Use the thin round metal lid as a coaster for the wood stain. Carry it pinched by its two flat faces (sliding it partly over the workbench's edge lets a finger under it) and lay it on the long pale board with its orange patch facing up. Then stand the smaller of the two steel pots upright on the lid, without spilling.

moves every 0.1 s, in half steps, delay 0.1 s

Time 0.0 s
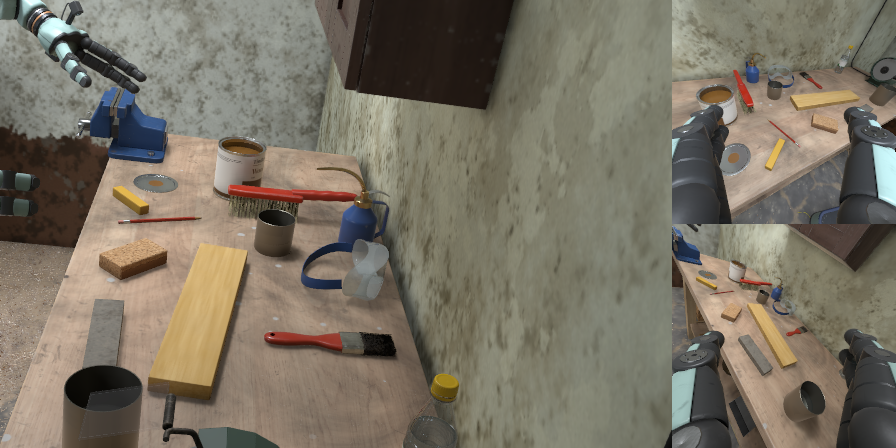C525 R408622490568531567573459445153t500408677i515590678m485590678e294541444 L406635666583537458464478409152t500592677i515409678m485409678e326545637

hold
L502502500498498500500t500496500i500504500m500504500
L504504501494496501500t500493500i500508500m500508500
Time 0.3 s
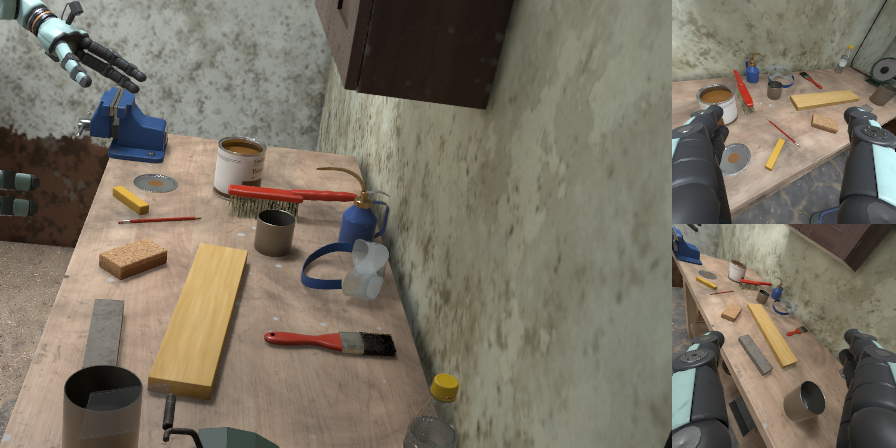C525 R408622490568531567573459445153t500408677i515590678m485590678e294541444 L406635666583537458464478409152t500592677i515410678m485410678e326545637

L507508505490492503500t500490500i500510500m500510500
L509510509486488504500t500490500i500510500m500510500
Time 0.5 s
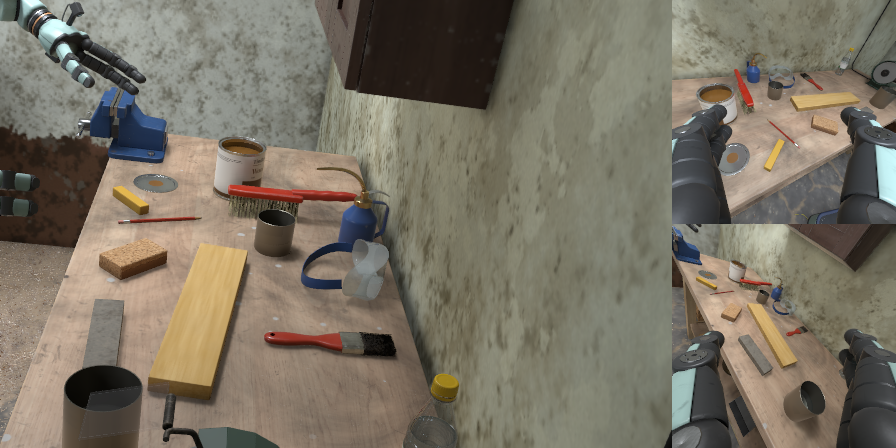C525 R408622490568531567573459445153t500408677i515590678m485590678e294541444 L407635666584536459466475409148t500586677i515416678m485416678e326546637

L513514508483484506500t500491500i500510500m500510500
L515518510481480507500t500493500i500510500m500510500
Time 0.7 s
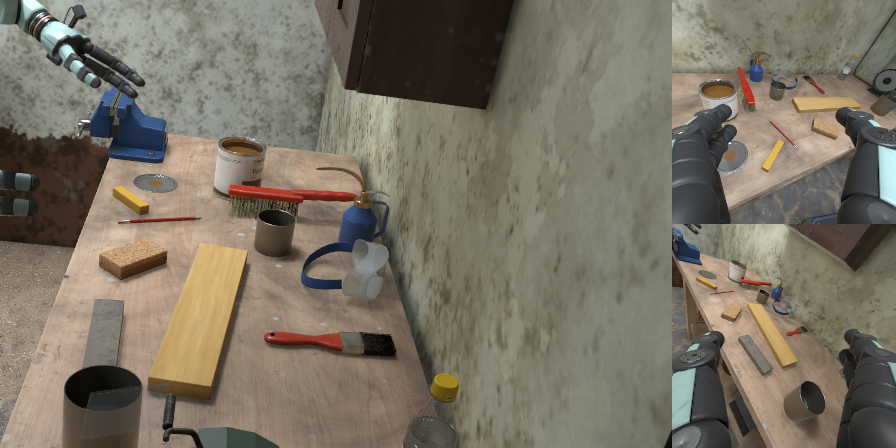C525 R408622490568531567573459445153t500408677i515590678m485590678e294541444 L408636667585535461471470409135t500580677i515423678m485423678e326546638

L518520512479478507500t500494500i500510500m500510500
L518520514475478507500t500494500i500511500m500511500
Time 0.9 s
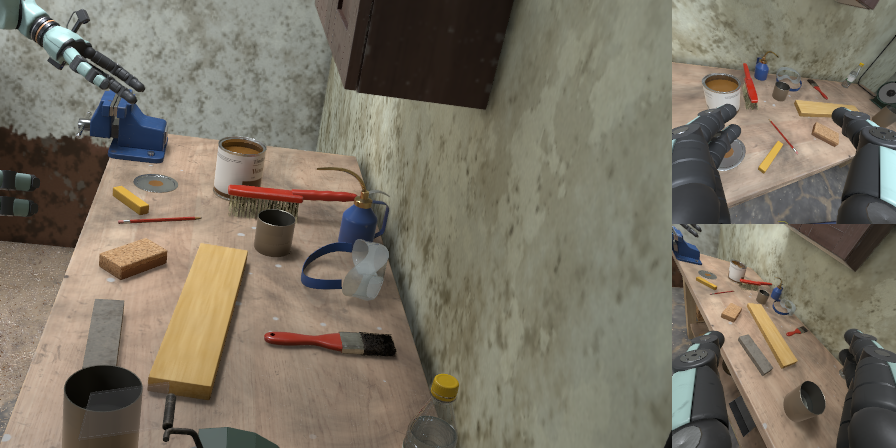C525 R408622490568531567573459445153t500408677i515590678m485590678e294541444 L410639668587535465479462410124t500575677i515429678m485429678e327547639

L518522516475476507500t500493500i500511500m500511500
L520522515475476507500t500493500i500511500m500511500
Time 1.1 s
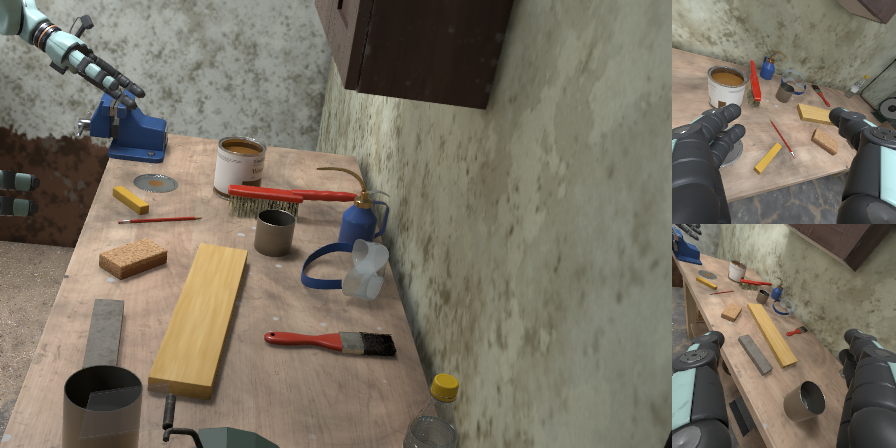C525 R408622490568531567573459445153t500408677i515590678m485590678e294541444 L412641670589534469487453413113t500571677i515435678m485435678e328547640

L520522513475476509500t500492500i500511500m500511500
L518524514475476509500t500492500i500511500m500511500
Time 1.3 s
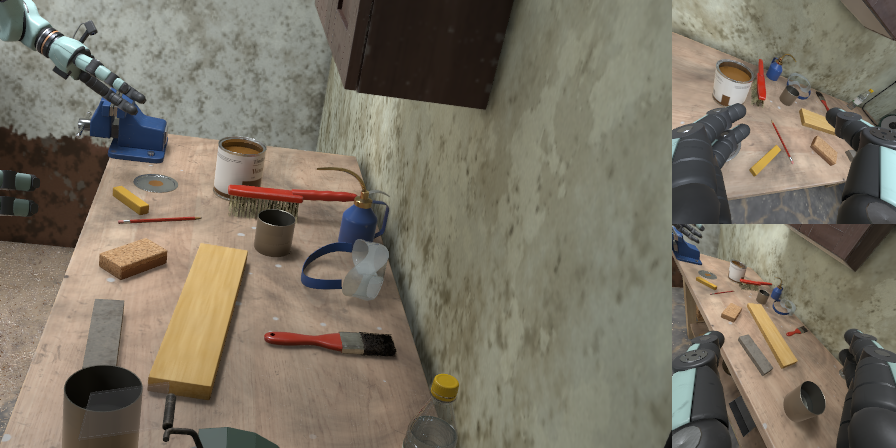C525 R408622490568531567573459445153t500408677i515590678m485590678e294541444 L414643672590534473496445417102t500567677i515442678m485442678e329548641

L518524514477476507500t500491500i500511500m500511500
L520524513477478507500t500491500i500505500m500505500
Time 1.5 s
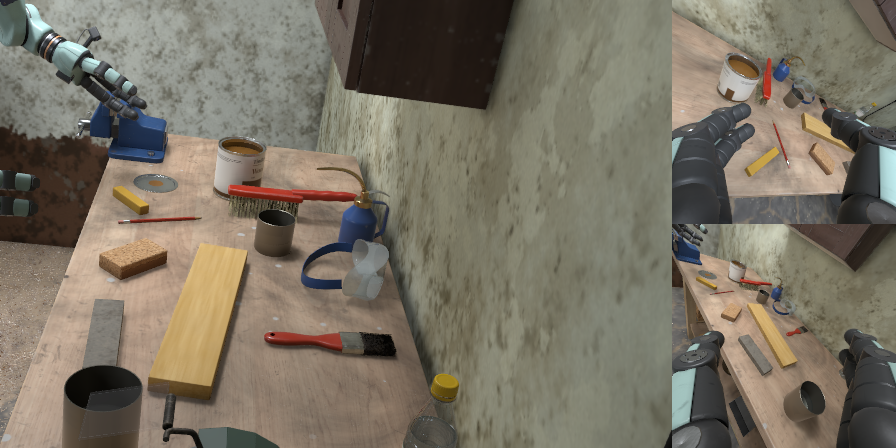C525 R408622490568531567573459445153t500408677i515590678m485590678e294541444 L416646673591535478506437422090t500562677i515449678m485449678e330549642

L522524513475478507500t500491500i500505500m500505500
L520526513475476509500t500491500
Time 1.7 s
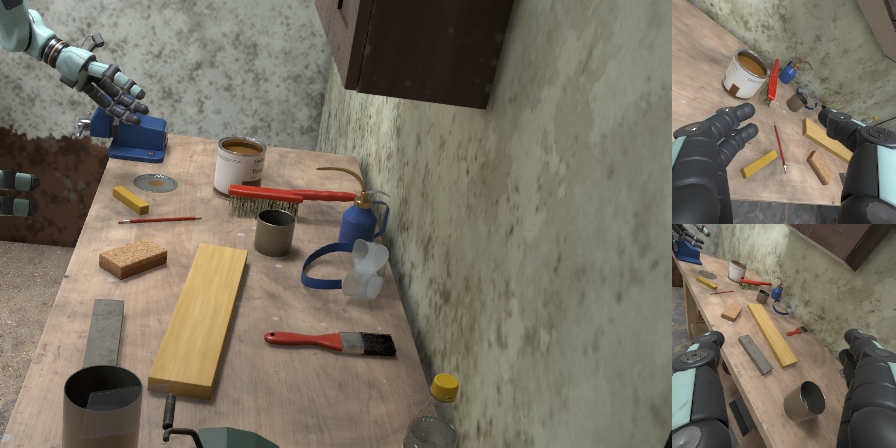C525 R408622490568531567573459445153t500408677i515590678m485590678e294541444 L419648675592536482513431429081t500556677i515453678m485453678e331550643

L520526513475476509500t500497500i500501500m500501500
L520526515477476507500t500495499i500506499m500506499
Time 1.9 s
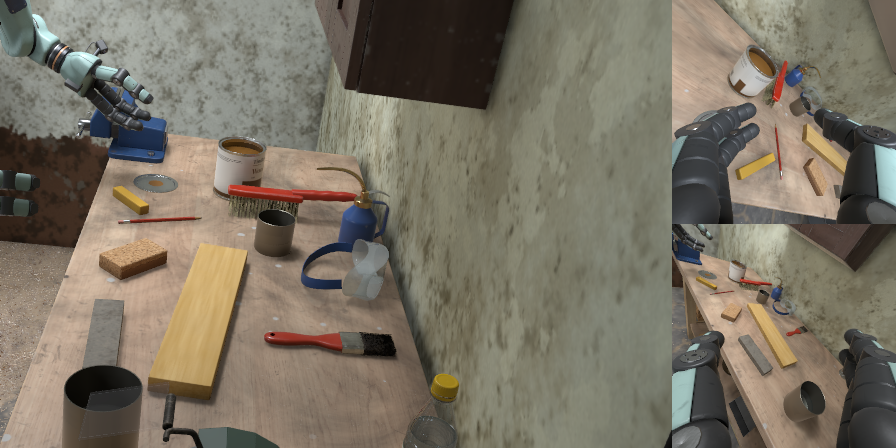C525 R408622490568531567573459445153t500408677i515590678m485590678e294541444 L421651676592538486522425438074t500551677i515454678m485454678e332551644

L522528515477476507500t500499500i500501500m500501500
L522528515475476509500t500496500
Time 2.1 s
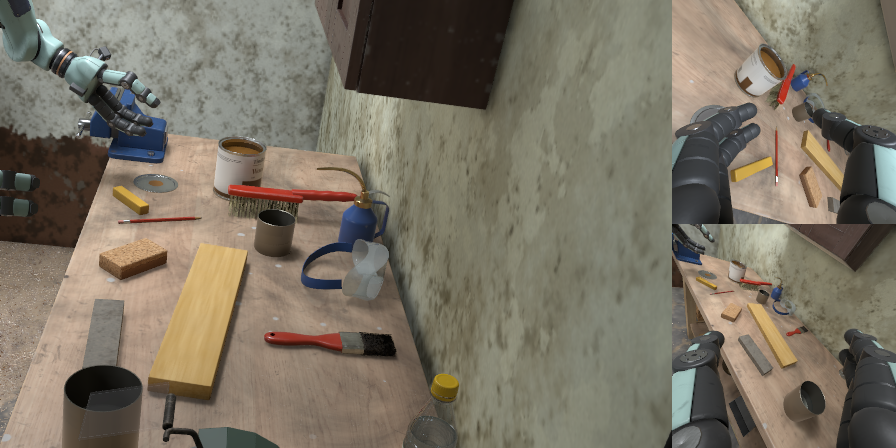C525 R408622490568531567573459445153t500408677i515590678m485590678e294541444 L423654678592539491529420447070t500549677i515457678m485457678e333551645

L522528515475476509500
L522528515477476507500i500499500m500499500
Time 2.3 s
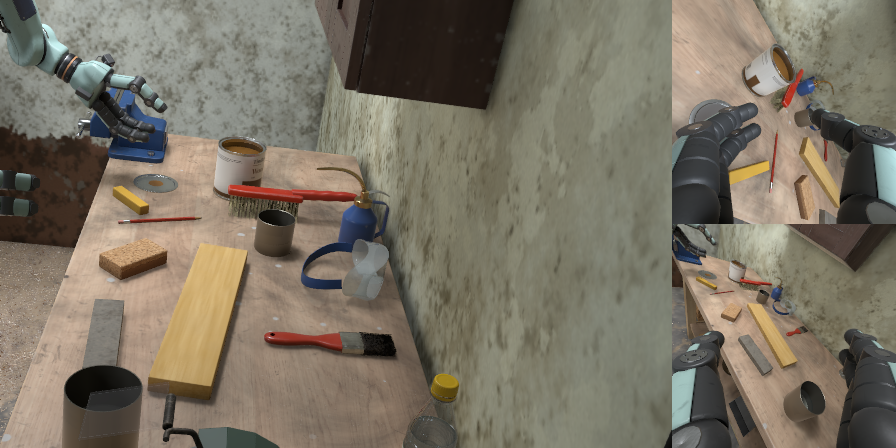C525 R408622490568531566573459445153t500408677i515590678m485590678e294541444 L426658680591542495536417458069t500548677i515456678m485456678e335552646

L522530515477476507500
L522530515475478507500
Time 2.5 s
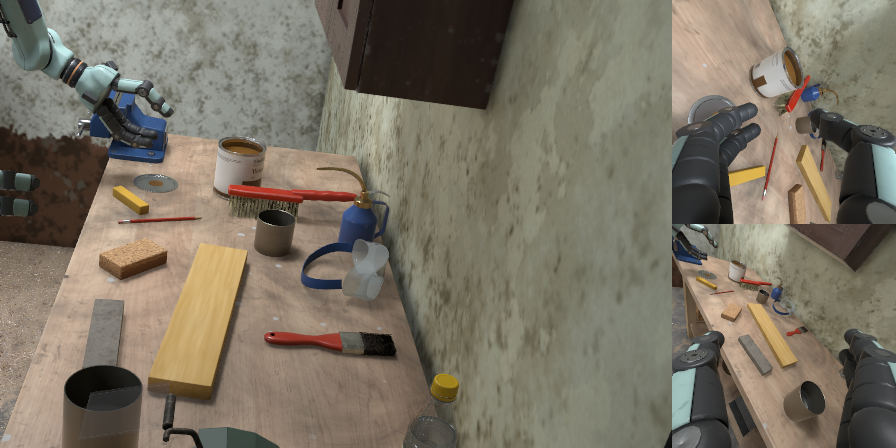C525 R408622490568531566573459445153t500408677i515590678m485590678e294541444 L428661682590544499541415468068t500546677i515456678m485456678e337553647

L522530515475478509500
L522530515477478509500
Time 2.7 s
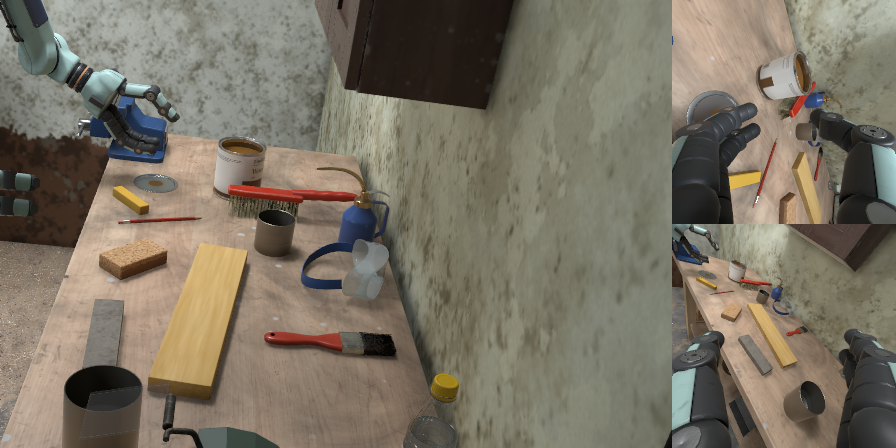C525 R408622490568531566573459445153t500408677i515590678m485590678e294541444 L430664683589546502546413480068t500546677i515456678m485456678e339555648

L520526513481480507500
L515520510484484504500
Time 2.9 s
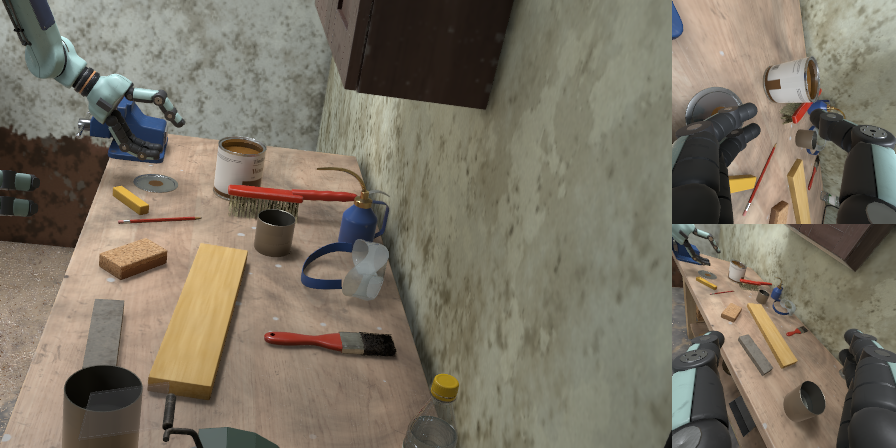C525 R408622490568531566573459445153t500408677i515590678m485590678e294541444 L433668685587549505550414491068t500546677i515456678m485456678e341556649

L511516509486488504500
L509514507488490504500
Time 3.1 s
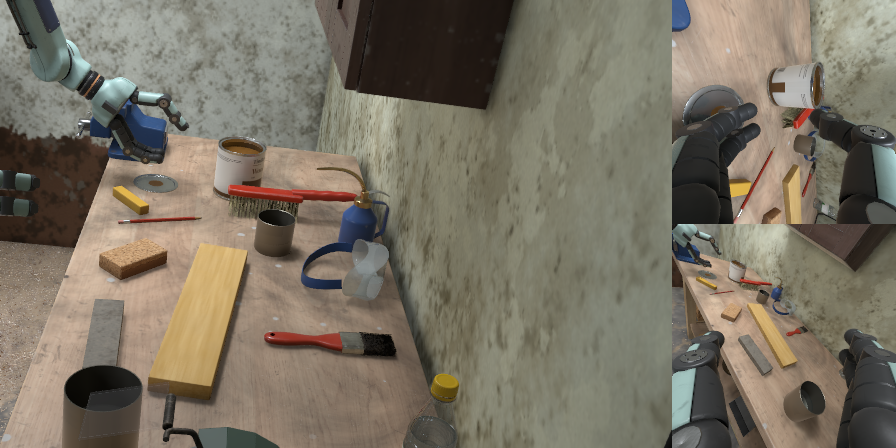C525 R408622490568531567573459445153t500408677i515590678m485590678e294541444 L434670686586551506551414499068t500546677i515456678m485456678e343557649

L507510505494492503500
L504504501498496502500
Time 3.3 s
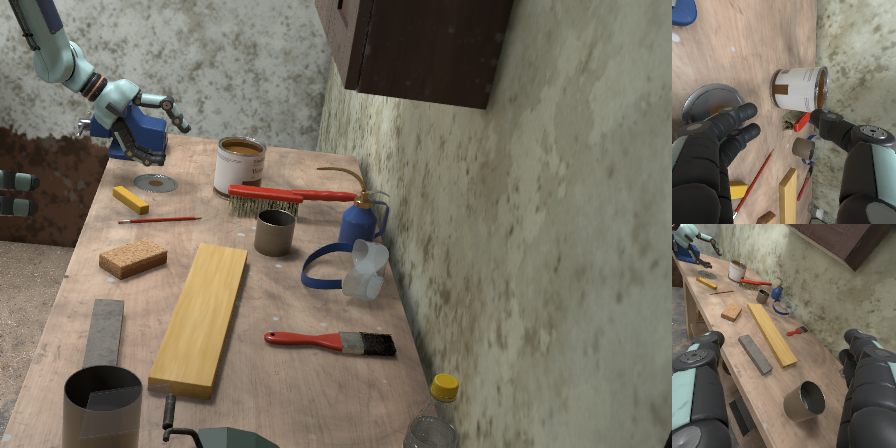C525 R408622490568531567573459445153t500408677i515590678m485590678e294541444 L435671687585552507552415504068t500546677i515456678m485456678e344558650

hold
hold
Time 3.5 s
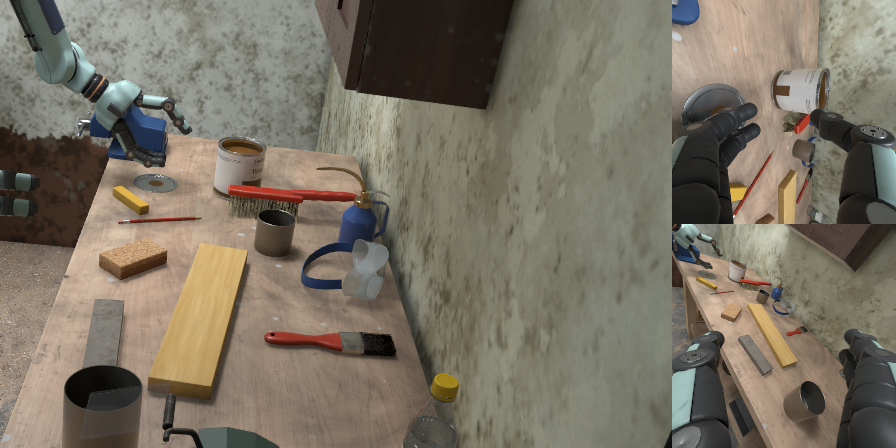C525 R408622490568531567573459445153t500408677i515590678m485590678e294541444 L436671687584553508553415505068t500546677i515456678m485456678e344558650

L500502500
L504506501
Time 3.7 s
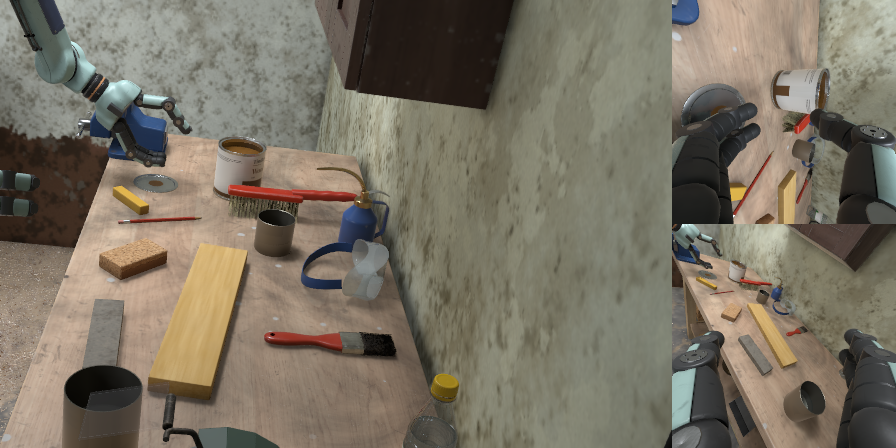C525 R408622490568531567573459445153t500408677i515590678m485590678e294541444 L436671687584553508553415505068t500546677i515456678m485456678e344558650

L508512501
L518522502
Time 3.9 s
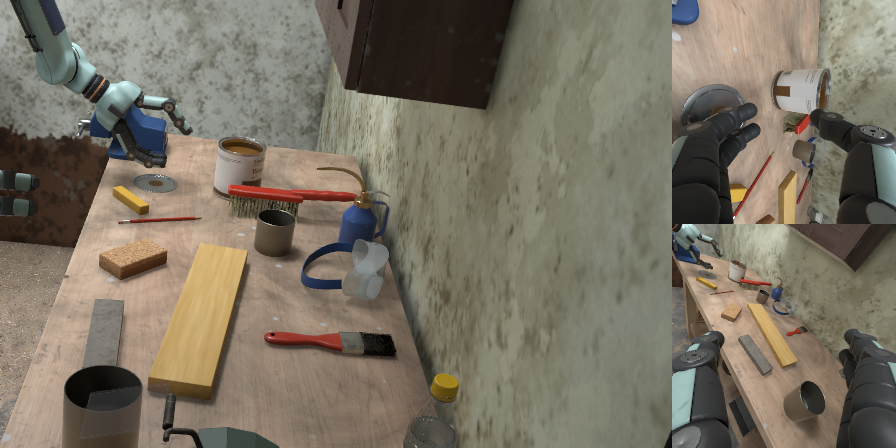C525 R408622490568531567573459445153t500408677i515590678m485590678e294541444 L436672687584553508553415505068t500546677i515456678m485456678e344559650

L525532503
L523540503e522532525
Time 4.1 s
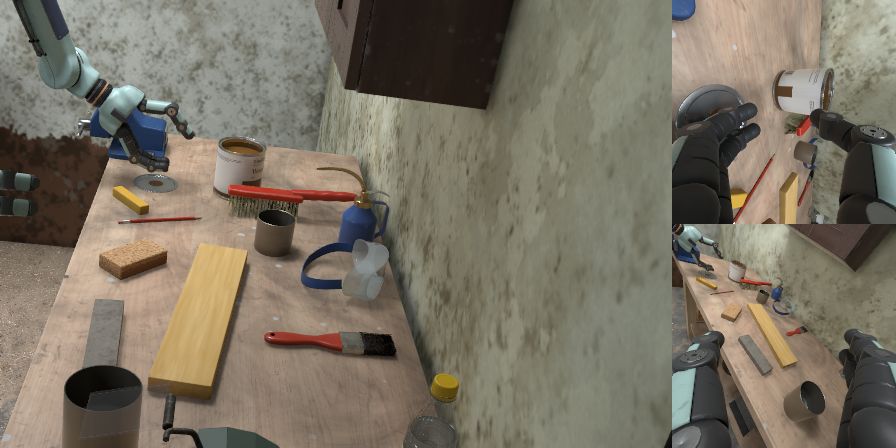C525 R408622490568531567573459445153t500408677i515590678m485590678e294541444 L438675687584553508553415505068t500546677i515456678m485456678e346560651

L514542502
L505532503
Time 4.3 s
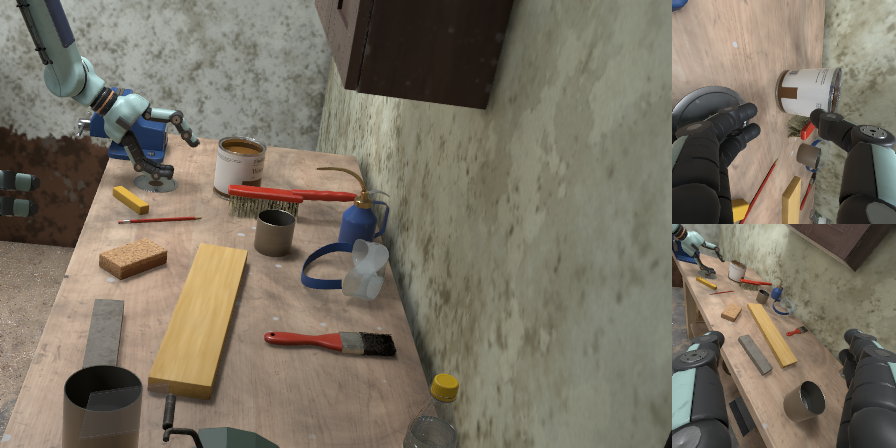C525 R408622490568531567573459445153t500408677i515590678m485590678e294541444 L441680687584553508553415505068t500546677i515456678m485456678e349564654

L500520500
L492508497
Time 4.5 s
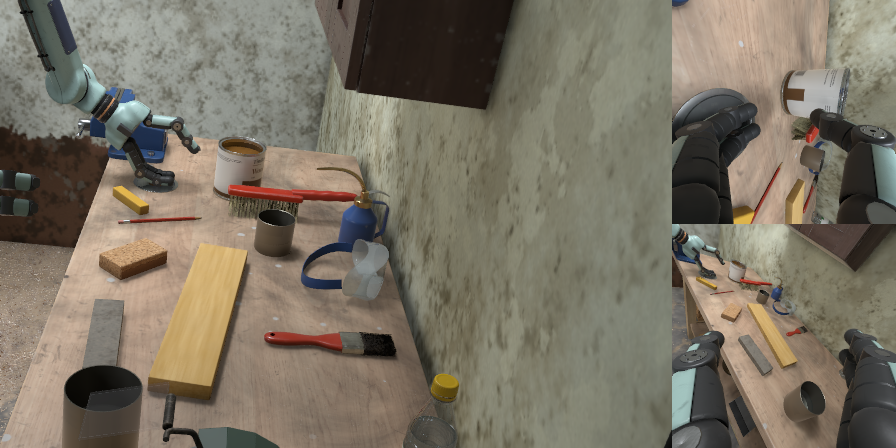C525 R408622490568531567573459445153t500408677i515590678m485590678e294541444 L441683688584553508553415505068t500546677i515456678m485456678e351567656

L481506496
L463504497
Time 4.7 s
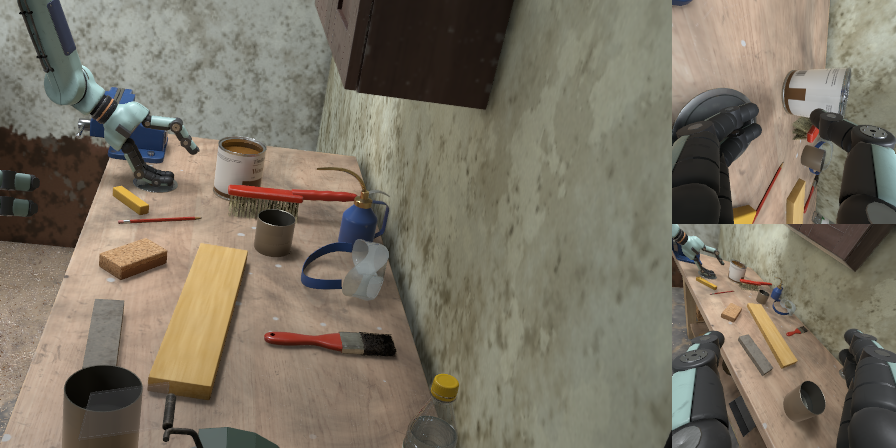C525 R408622489568531567573459445153t500408677i515590678m485590678e294541444 L440683687584553508553415505066t500546677i515458678m485458678e351567656

L445504495i500496500m500496500
L430502493
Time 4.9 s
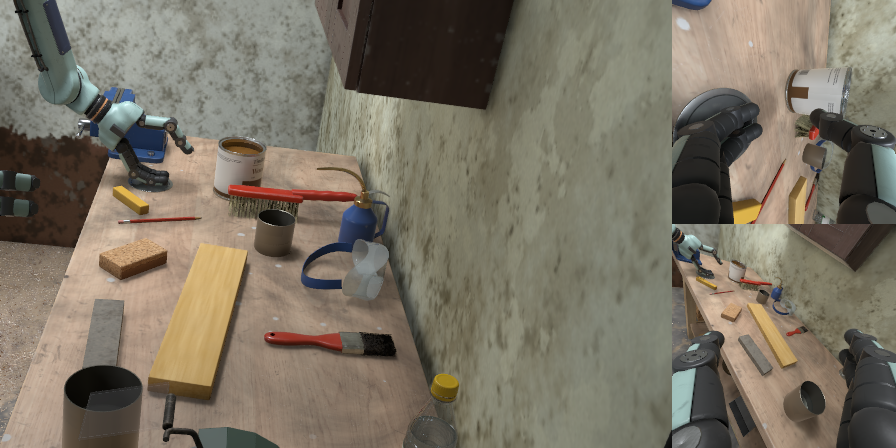C525 R408622490568531567573459445153t500408677i515590678m485590678e294541444 L436683687584553508553415505065t500546677i515458678m485458678e350566656

L424502492i500495500m500495500
L426504492i500495500m500495500
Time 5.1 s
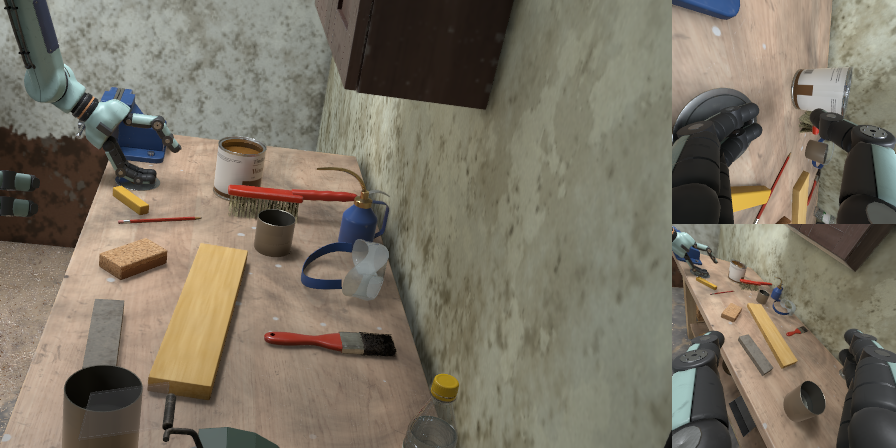C525 R408622490568531567573459445153t500408677i515590678m485590678e294541444 L429683686584553508553415505066t500546677i515458678m485458678e347565656

L436504493i500495500m500495500
L453504494i500495500m500495500
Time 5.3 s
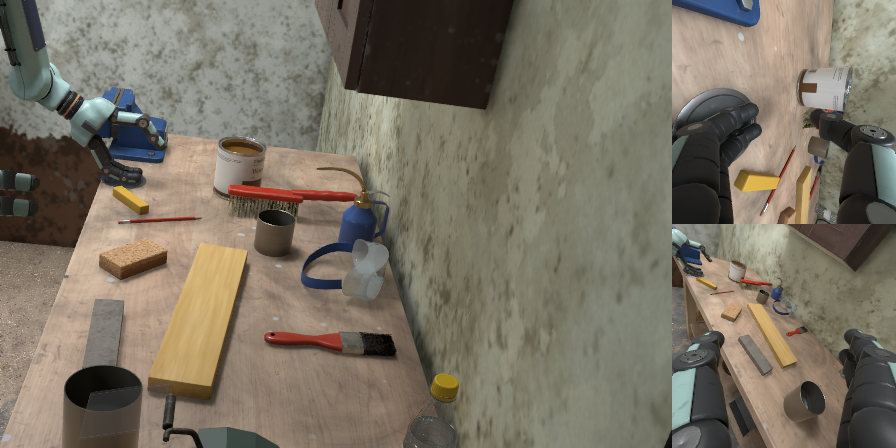C525 R408622490568531567573459445153t500408677i515590678m485590678e294541444 L421683686584553508553415505066t500546677i515457678m485458678e344563656

L469504498m500494500
Li500494500
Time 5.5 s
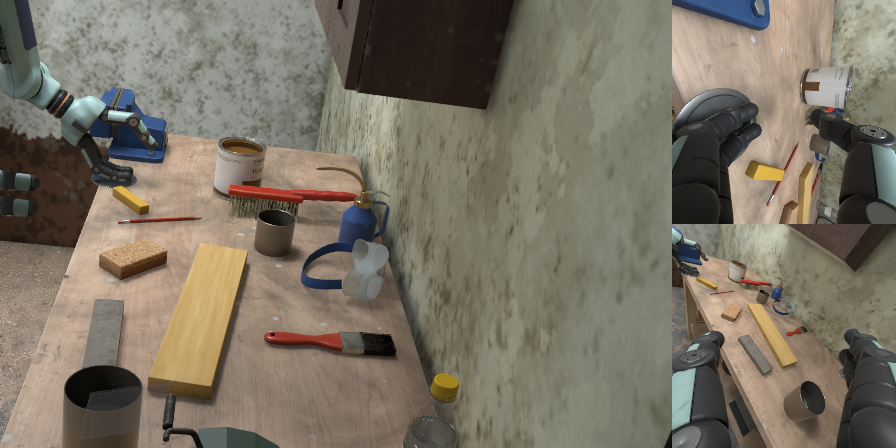C525 R408622490568531567573459445153t500408677i515590678m485590678e294541444 L417683685584553508553415505067t500546677i515457678m485457678e342562655

L494504499m500494500
Lm500494500
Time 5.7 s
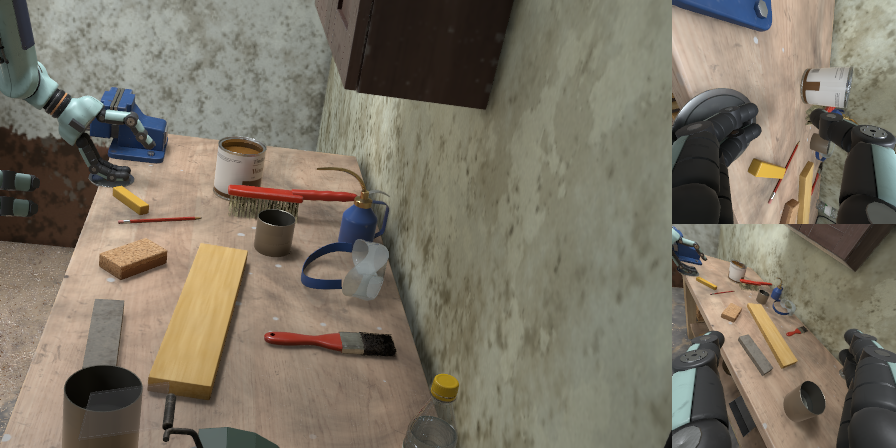C525 R408622490568531567573459445153t500408677i515590678m485590678e294541444 L417683685584553508553415505067t500546677i515456678m485456678e342562655

Li500494500
L496504499t500498499i500499500m500499500
L496496499t500494499i500504500m500504500
L494490499t500491500i500508500m500508500
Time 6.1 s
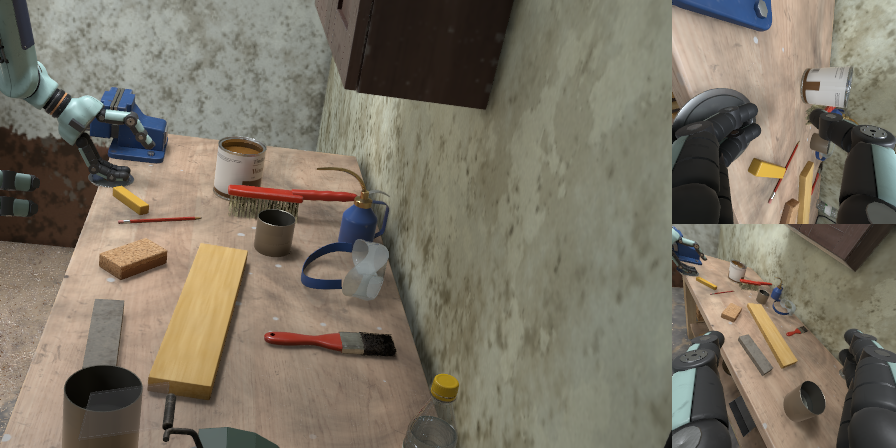C525 R408622490568531567573459445153t500408677i515590678m485590678e294541444 L416683685584553508553415505066t500545677i515457678m485457678e342562655

L488486500t500490500i500511500m500511500
L475490497t500489500i500512500m500512500
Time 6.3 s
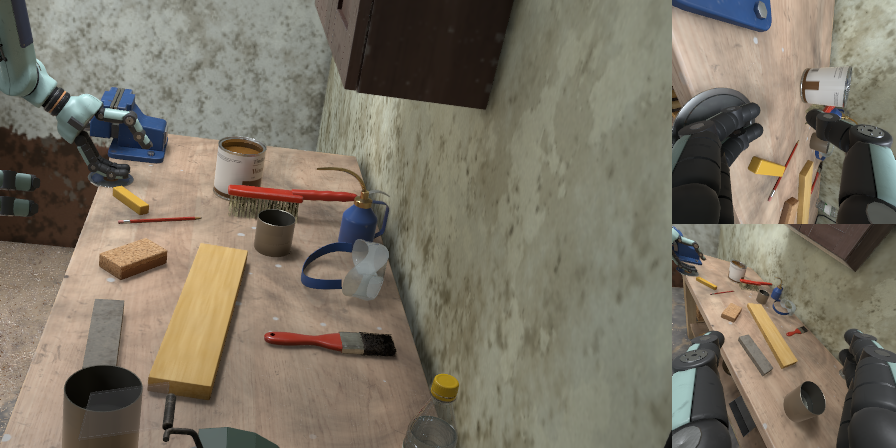C525 R408622490568531567573459445153t500408677i515590678m485590678e294541444 L416681685584553508553415505056t500539676i515461678m485461678e341561655

L455498496t500489500i500512500m500512500
L434504493t500498500i500501500m500501500
